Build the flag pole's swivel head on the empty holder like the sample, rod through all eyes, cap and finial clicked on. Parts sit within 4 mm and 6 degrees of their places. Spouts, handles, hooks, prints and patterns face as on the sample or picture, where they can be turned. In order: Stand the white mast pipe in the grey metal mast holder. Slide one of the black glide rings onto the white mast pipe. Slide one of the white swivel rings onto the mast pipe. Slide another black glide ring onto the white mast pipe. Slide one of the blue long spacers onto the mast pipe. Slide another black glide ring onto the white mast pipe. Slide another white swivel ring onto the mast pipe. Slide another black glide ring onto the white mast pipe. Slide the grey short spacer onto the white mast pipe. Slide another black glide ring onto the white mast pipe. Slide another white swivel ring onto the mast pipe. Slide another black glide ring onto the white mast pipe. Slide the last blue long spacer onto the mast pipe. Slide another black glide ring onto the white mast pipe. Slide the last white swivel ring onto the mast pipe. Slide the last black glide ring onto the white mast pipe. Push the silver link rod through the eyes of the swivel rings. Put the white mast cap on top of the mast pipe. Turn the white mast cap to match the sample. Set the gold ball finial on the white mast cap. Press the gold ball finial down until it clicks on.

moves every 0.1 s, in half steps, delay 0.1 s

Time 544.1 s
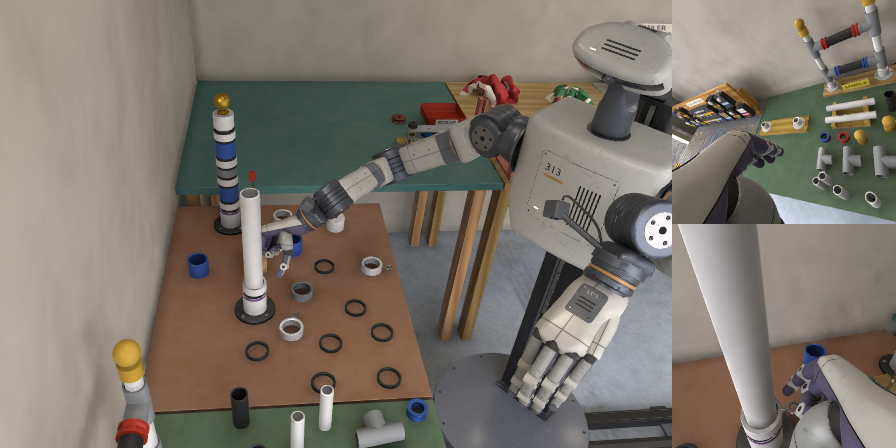C537 R474724502475581447409499542040t515509624i515585625m506544574r490541566l478539559e550704587 L575650371500600500574500567096t515512623i521394624m504394625r487393622l472396602e664643372

R564512447525494489500e470512454
R544526418527488488500e459526419
R515532397527484488500
R486540391525486491500
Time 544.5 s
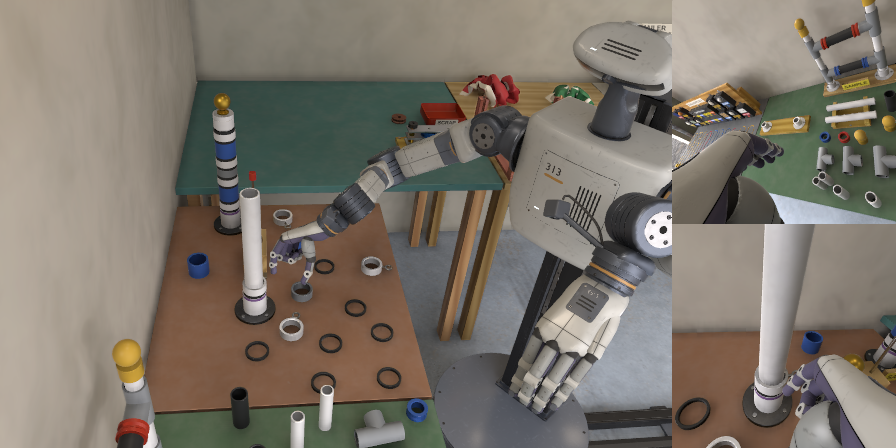C537 R486728488484592463407499536041t515509624i515585625m506544574r490541566l478539560e543708573 L575650371500600500574500567096t515512623i521394624m504394625r487393622l472396602e664643372

R458542395519490491500
R441546407515494494500
R431550420512498496500
R438548440510500497500
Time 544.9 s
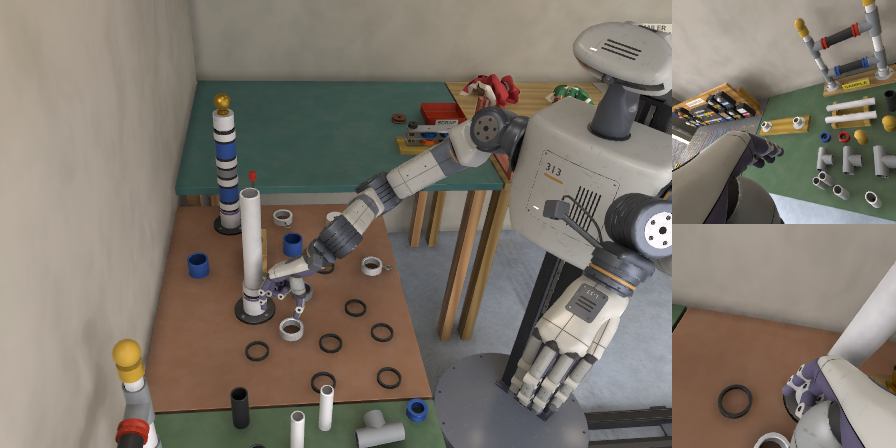C537 R478736472490596473405499532041t515509624i515585625m506544574r490541566l478539560e537711549 L575650371500600500574500567096t515512623i521394624m504394625r487393622l472396602e664643372

R455542462508502497500
R475530481
Re497496492
R498504500500500502500
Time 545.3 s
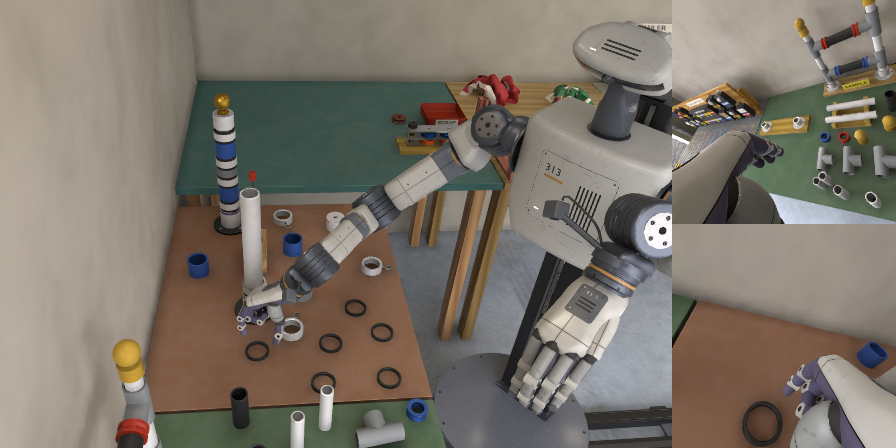C537 R470744464492597477405500532041t515509624i515585625m506544574r490541566l478539560e536710541 L575650371500600500574500567096t515512623i521394624m504394625r487393622l472396602e664643372

R498500502
hold
R500504500
R500516498t500505500i500495500m500500499r500500499l501500499
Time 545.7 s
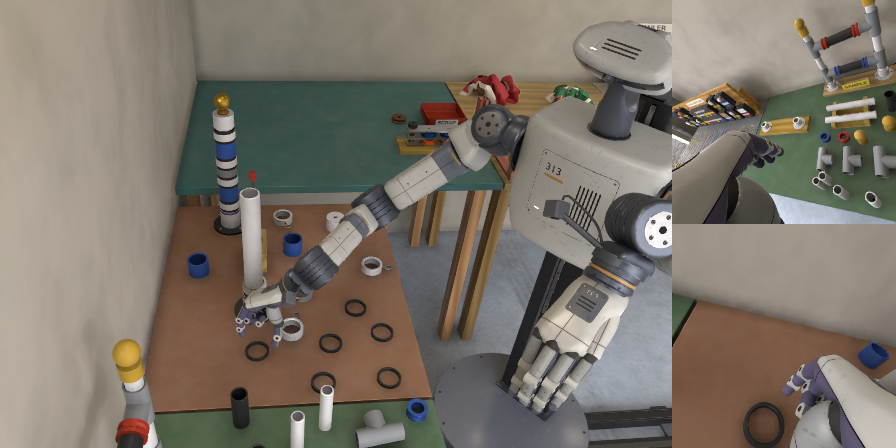C537 R469744464491597478405499532041t515509624i515585625m506544574r490541566l478539560e535710541 L575650371500600500574500567096t515512623i521394624m504394625r487393622l472396602e664643372

R499530494t500503500i500497500m500499500r500499500l501500500
R499534494t500504500i500496500r500500499l501500499
R497530496t501500500i500501500m500500501r500500501l500500501
R498518500t501500500i500501500r500501500
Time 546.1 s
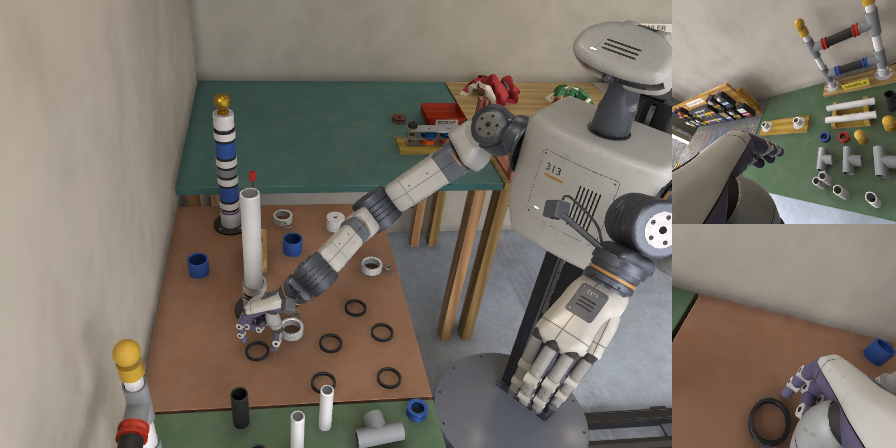C537 R469749463491597478405499532035t515512624i515581626m506543574r490540566l479539559e537711540 L575650371500600500574500567096t515512623i521394624m504394625r487393622l472396602e664643372

Rt500499500r500500501
hold
Rl500500499
Rr500500499
R500502500t499505500i500495500
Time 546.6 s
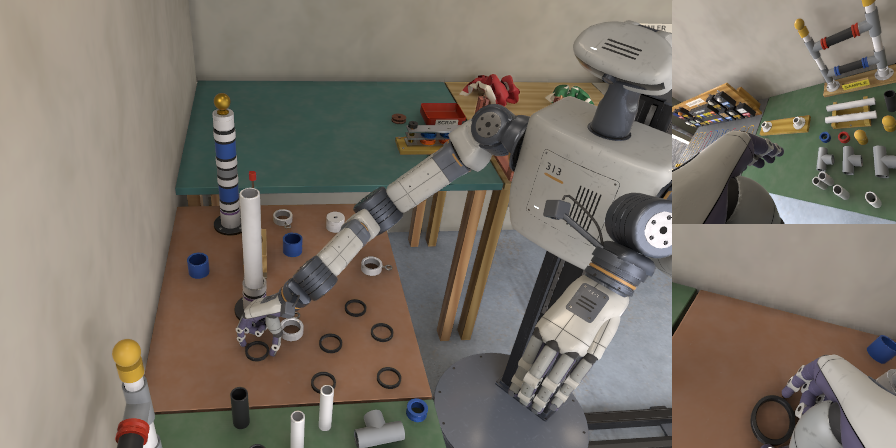C537 R469750464491597477405499532036t515512624i515582625m506544575r490540566l478539559e537712540 L575650371500600500574500567096t515512623i521394624m504394625r487393622l472396602e664643372

hold
Ri500495500
Rt500504500i500495500
Rt500504500i500498500
Rt500502500i500497500m500500499
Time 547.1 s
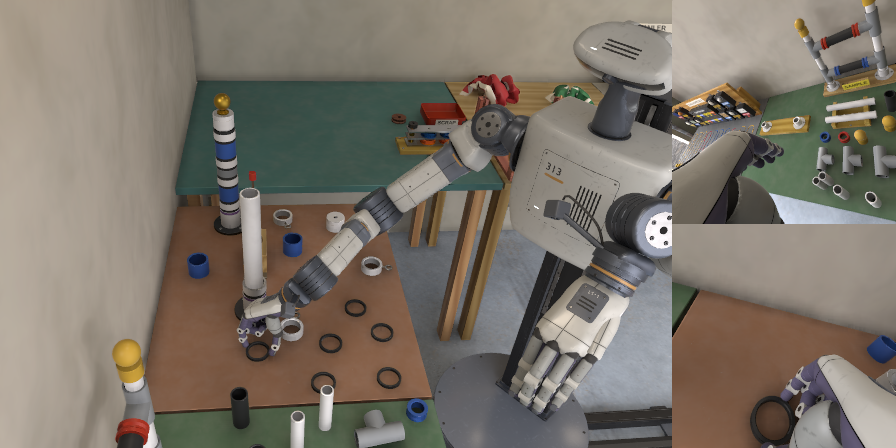C537 R469750463491597477405499532031t515514625i515577626m506544574r490540566l478539559e537712540 L575650371500600500574500567096t515512623i521394624m504394625r487393622l472396602e664643372

Rm500500497r500500498l501501499
Rt500504500i500497500l501501498
Rm500500497r500500497
hold
Ri501497499l500500499
hold
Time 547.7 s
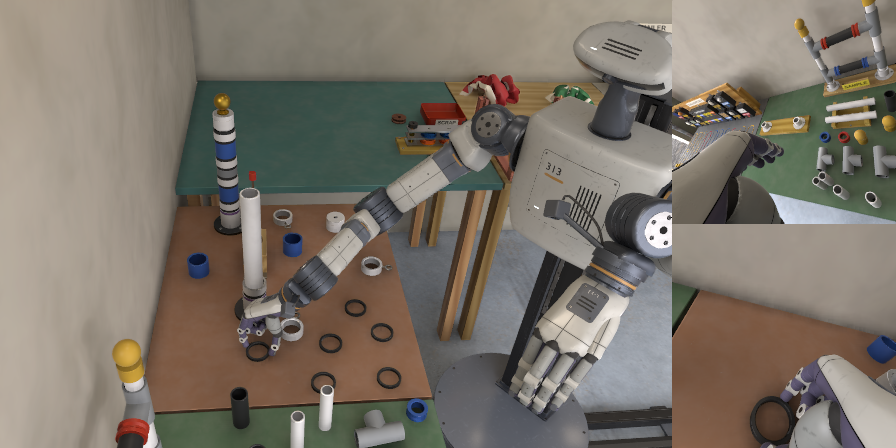C537 R469750463491597477405499532031t515514625i515576626m506544571r490540563l479540557e537712540 L575650371500600500574500567096t515512623i521394624m504394625r487393622l472396602e664643372

hold
hold
R500500500
R500496500500498500500i500498500
R498484500500496500500
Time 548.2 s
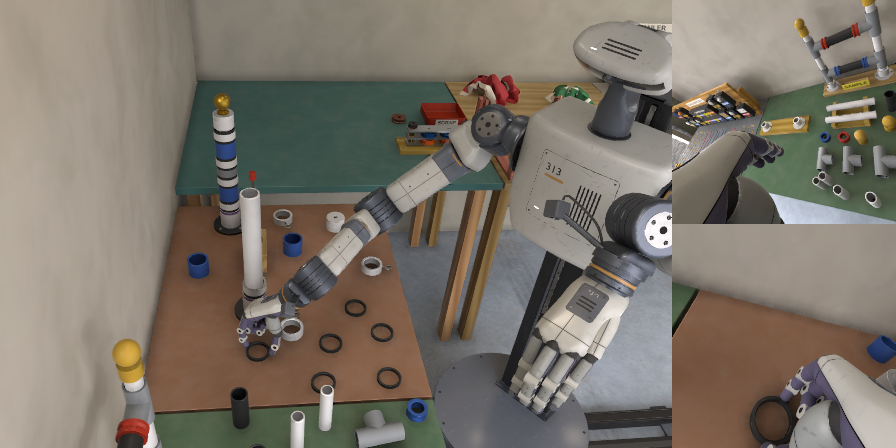C537 R469750463492597477405499532031t515514625i516576625m506544571r490540563l479540557e537712540 L575650371500600500574500567096t515512623i521394624m504394625r487393622l472396602e664643372

R498466500502492500500
R500436498502486500500t500503499m500500501r500500501l500500501
R501410496504484499500
R501394496504486499500e468462500
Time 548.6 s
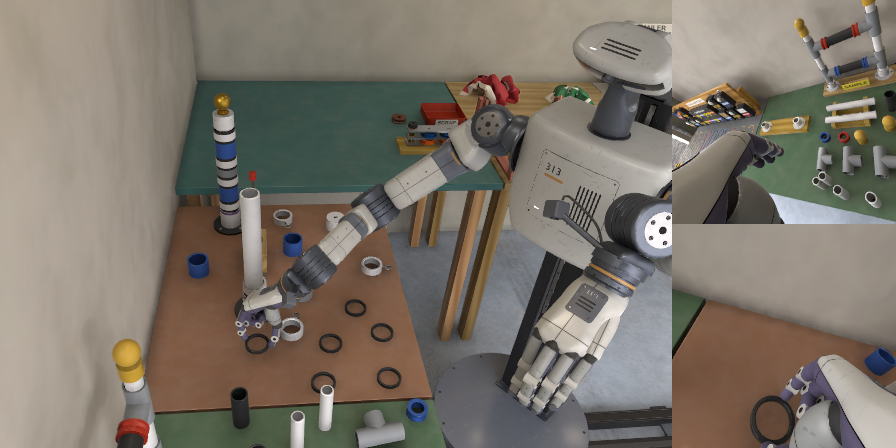C537 R469739463493597478403499524031t515514624i515577625m506544571r490540563l479540557e534708541 L575650371500600500574500567096t515512623i521394624m504394625r487393622l472396602e664643372

R499386494504490499500t500502500e464458491
R499384496e466456484
R500384498502498498500
R498382502502498498500
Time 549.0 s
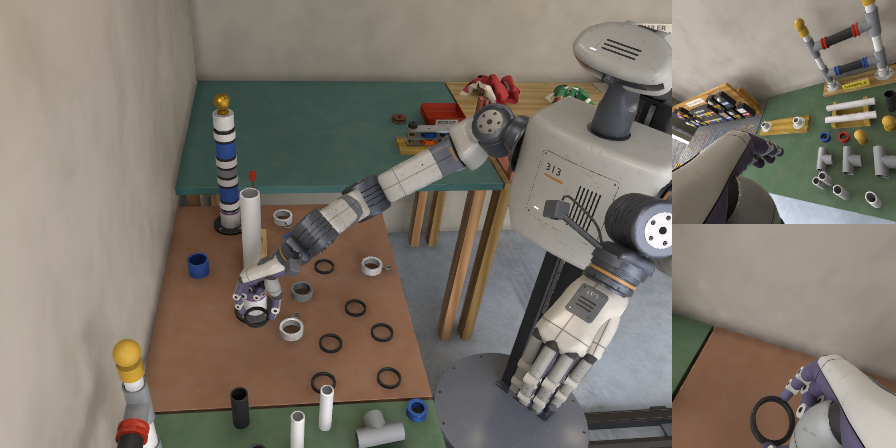C537 R469716463495598480402499520031t515514624i515577625m506544571r490540564l479540558e527700539 L575650371500600500574500567096t515512623i521394624m504394625r487393622l472396602e664643372

R495384505
R493386509500496500500
R490386513498494500500
R487388522498490500500
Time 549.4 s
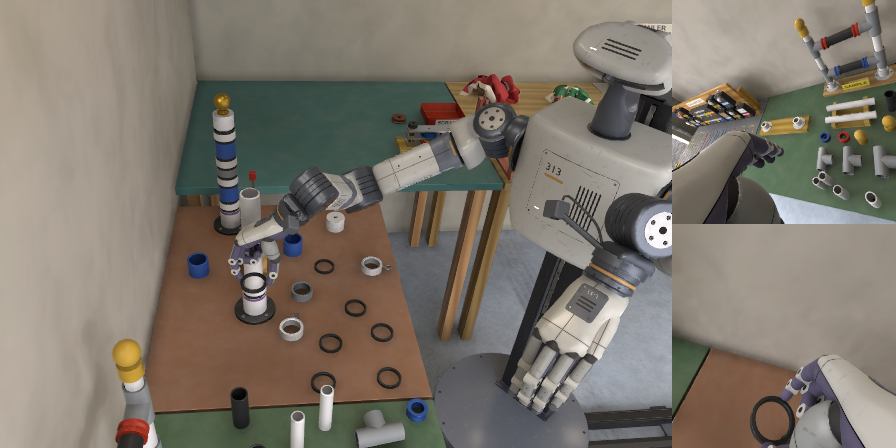C537 R468693464496598480401499517031t515514624i515576625m506544571r490540564l479540558e522691535 L575650371500600500574500567096t515512623i521394624m504394625r487393622l472396602e664643372

R486392530498488500500e473442510
R483394541498488500500e476444517
R483400553496488501500
R487412568496488501500
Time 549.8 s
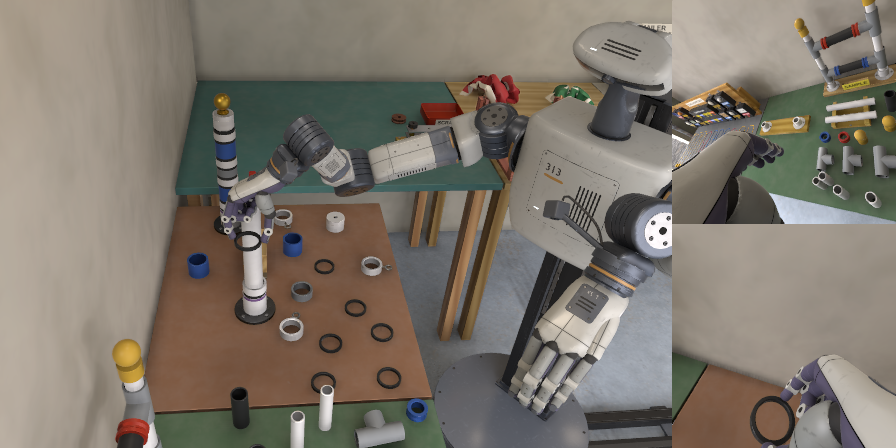C537 R465669473497597477400499508031t515514624i515576625m506544571r490540564l479540558e517680538 L575650371500600500574500567096t515512623i521394624m504394625r487393622l472396602e664643372

R491430582498488500500
R494454594
R499480597500496500500e506484594
R502502576500496500500e512492591
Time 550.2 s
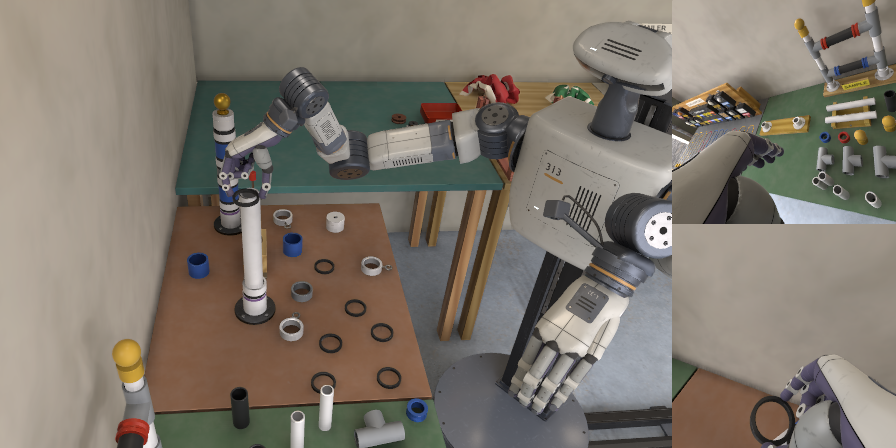C537 R464662489498597477400499503031t515514624i515576625m506544571r490540564l479540558e517675550 L575650371500600500574500567096t515512623i521394624m504394625r487393622l472396602e664643372

R503510552498496500500e513498567
R501510522
R501506506
hold
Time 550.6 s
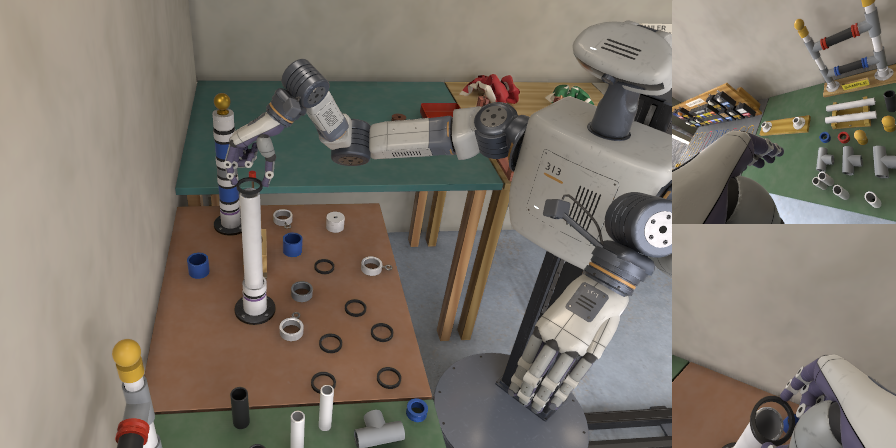C537 R464663496498597476400498501031t515514624i515576625m506544571r490540564l479540558e518675559 L575650371500600500574500567096t515512623i521394624m504394625r487393622l472396602e664643372

hold
hold
R498510500500500498500
R498518500
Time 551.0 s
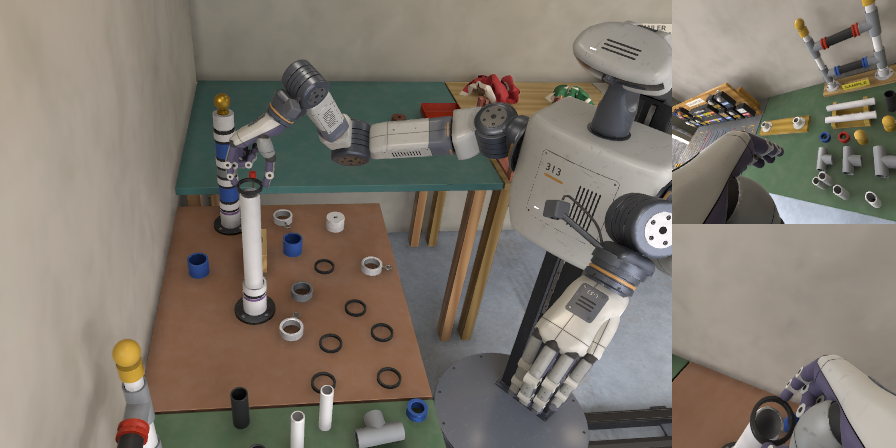C537 R464664496499597476400499501031t515514624i515576625m506544571r490540564l479540558e518675559 L575650371500600500574500567096t515512623i521394624m504394625r487393622l472396602e664643372

R498522500
R500520502
R500520500
R500518500498500500500
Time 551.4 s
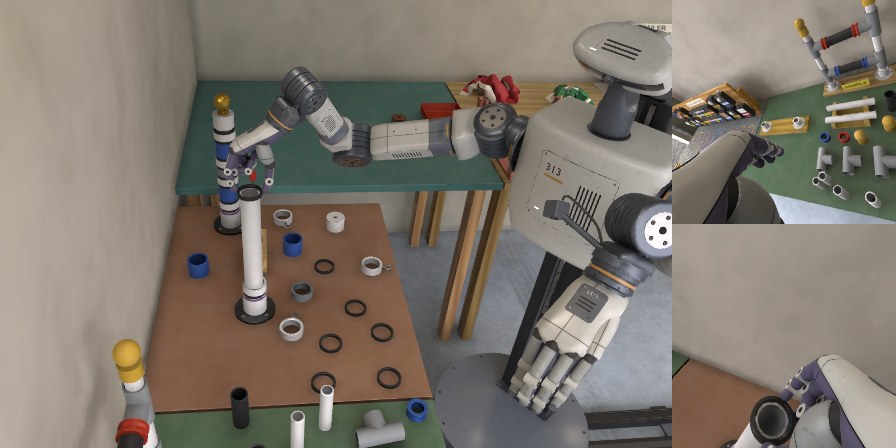C537 R464668496499597476400499501031t515514624i515576625m506544571r490540564l479540558e520678561 L575650371500600500574500567096t515512623i521394624m504394625r487393622l472396602e664643372

R500514502488500500500
R501512504478500501500
R499512506470500500500
R499516506466500500500
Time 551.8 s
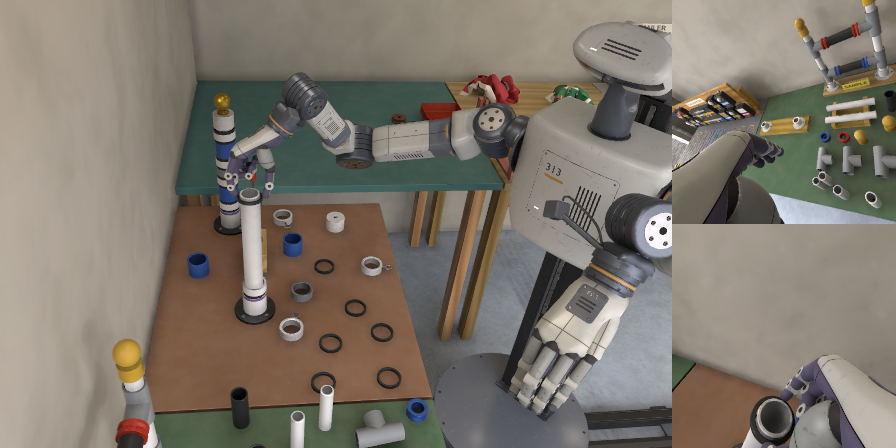C537 R464670496499593463400499501031t515514624i515576625m506544571r490540564l479540558e523682566 L575650371500600500574500567096t515512623i521394624m504394625r487393622l472396602e664643372

R501524506466500500500
R501538504470500500500
R501556504478500501500
R500576502486500500500
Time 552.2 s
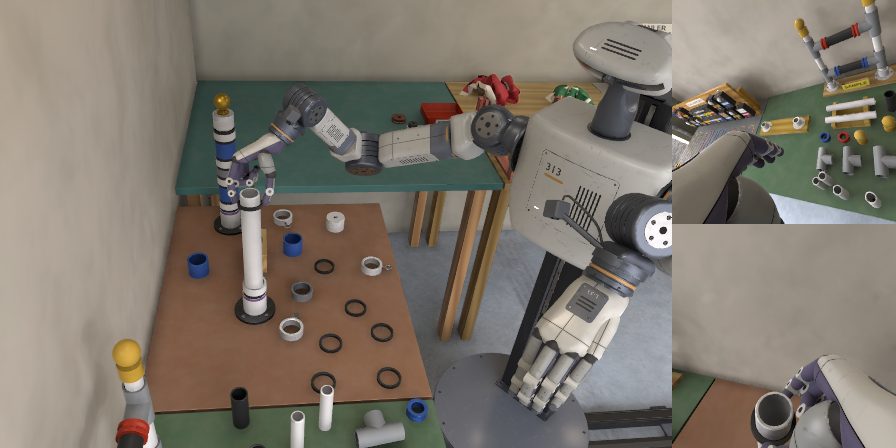C537 R464679497499583444400499501031t515514624i515576625m506544571r490540564l479540558e530692572 L575650371500600500574500567096t515512623i521394624m504394625r487393622l472396602e664643372

R500596502
R500610500
R500614500
R502616500
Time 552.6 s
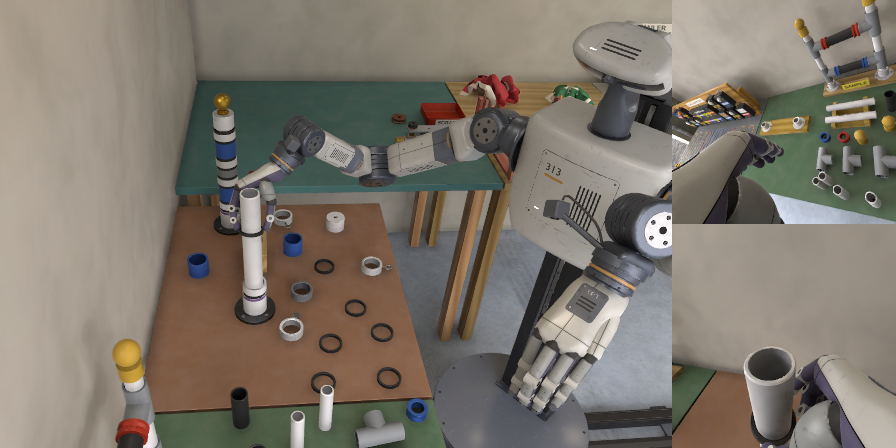C537 R464698497499582443400500501031t515514624i515576625m506544571r490540564l479540558e539703574 L575650371500600500574500567096t515512623i521394624m504394625r487393622l472396602e664643372

R502614500
R500612500
R500600500
R500584500
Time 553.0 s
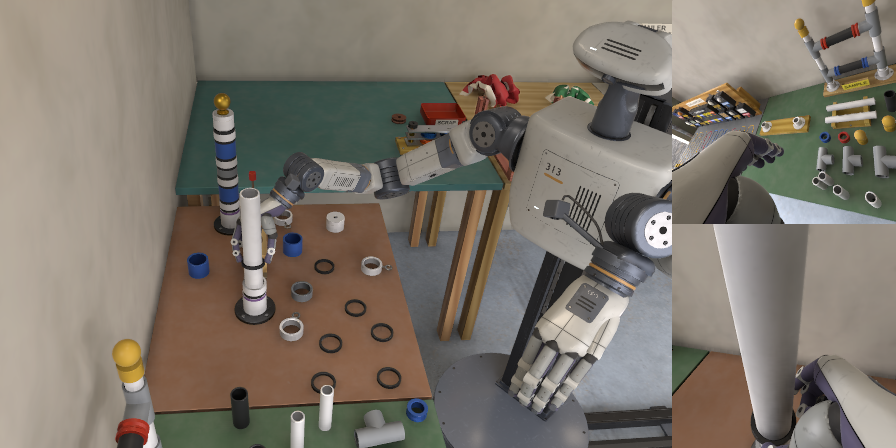C537 R464719497499582443400500501031t515514624i515576625m506544571r490540564l479540558e548711575 L575650371500600500574500567096t515512623i521394624m504394625r487393622l472396602e664643372

R502558500
R502536500i500498500
R500518500t500501500i500499500
Rt500499500i500501500
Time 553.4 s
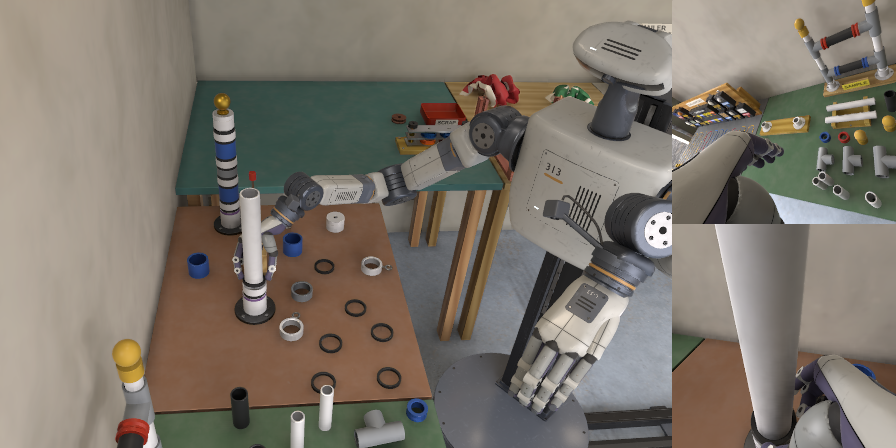C537 R464728497499582443400500501031t515514624i515577625m506544571r490540564l479540558e551714574 L575650371500600500574500567096t515512623i521394624m504394625r487393622l472396602e664643372

Rt500496500i500503500
Ri500503500
Rt500498500i500504500
Rm500500501r500500501l500500501
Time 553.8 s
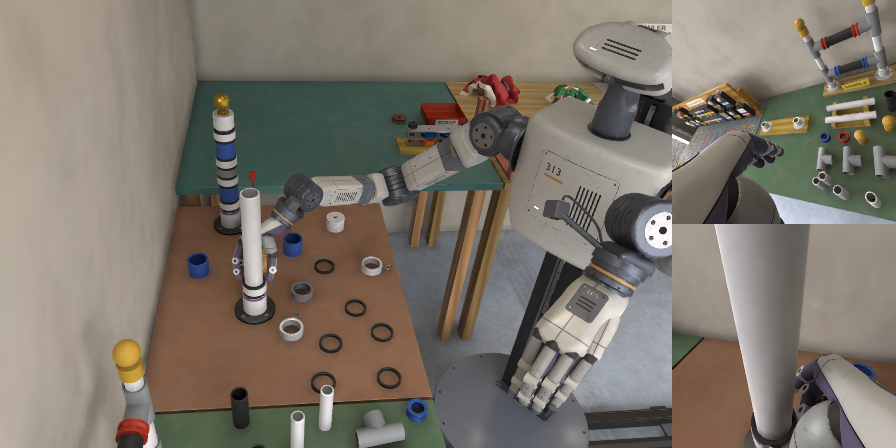C537 R464728497499582443400500501037t515511624i515582625m506544572r490540564l478540558e551714574 L575650371500600500574500567096t515512623i521394624m504394625r487393622l472396602e664643372

Rt500501500m500500502r500500502
Rm500500502
Rm500500502l500500501
Rr500500501
hold
Rl501499501
hold
R501492506t500497500i500503500
R500480514502502502500
R494460529504506501500
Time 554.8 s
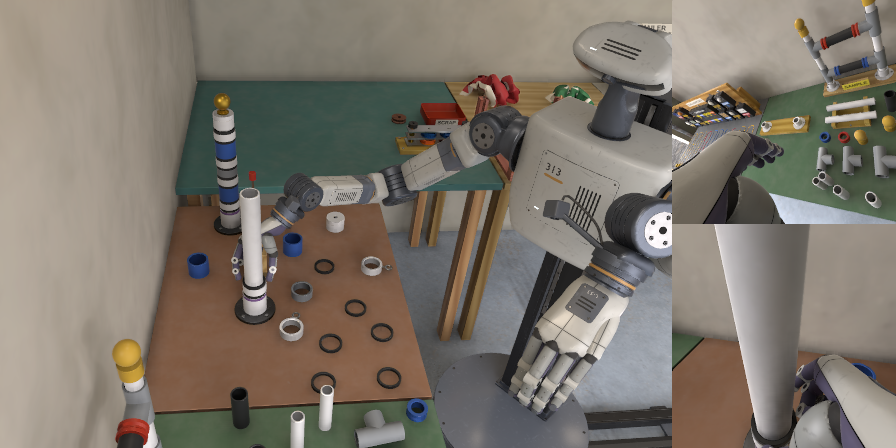C537 R464727497499582443400500501038t515510624i515583625m506544574r490540566l479539560e551714575 L575650371500600500574500567096t515512623i521394624m504394625r487393622l472396602e664643372

R486442546508512501500
R469436556512520498500e468462518
R449444559516528498500e456456506
R429454558520532495500
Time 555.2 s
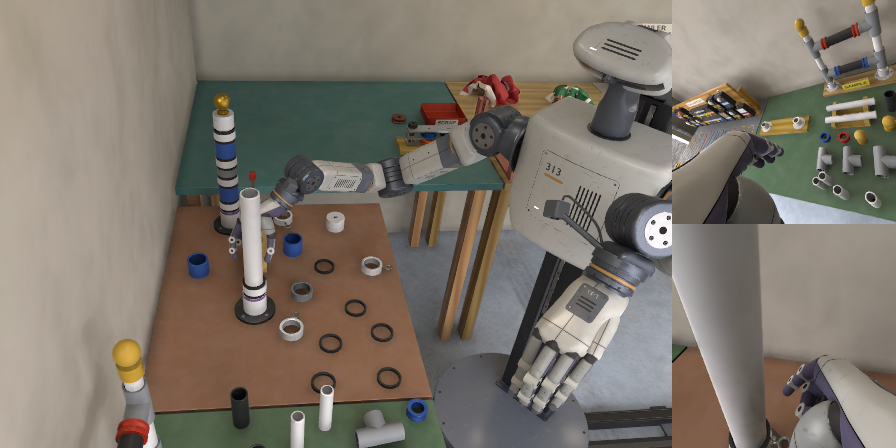C537 R460717507493586449401499512040t515509624i515584625m506544574r490540566l479539560e546707578 L575650371500600500574500567096t515512623i521394624m504394625r487393622l472396602e664643372

R417464557524530495500
R412480556525528493500
R414504554525530493500
R423532544519534493500
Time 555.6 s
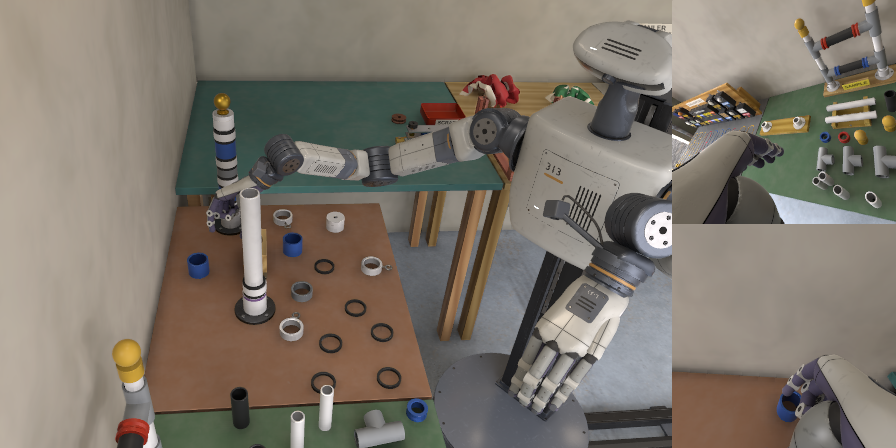C537 R443711519488593465405500532040t515509624i515585625m506544574r490540566l479539560e534698572 L575650371500600500574500567096t515512623i521394624m504394625r487393622l472396602e664643372

R434560535513536494500
R445580525511538494500
R456590518510536497500
R469586508506532499500
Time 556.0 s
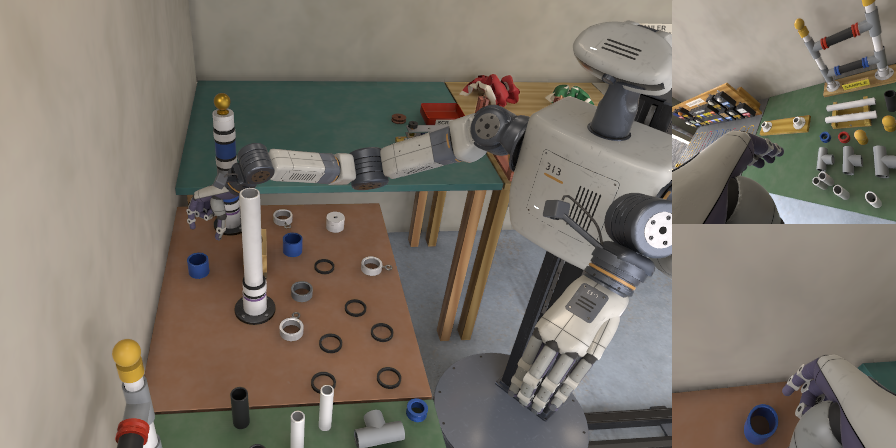C537 R429725527485596478418500557040t515509624i515585625m506544574r490540566l479539560e530698561 L575650371500600500574500567096t515512623i521394624m504394625r487393622l472396602e664643372

R484568502504524499500
R494542499502514500500
R500520500
R500506500
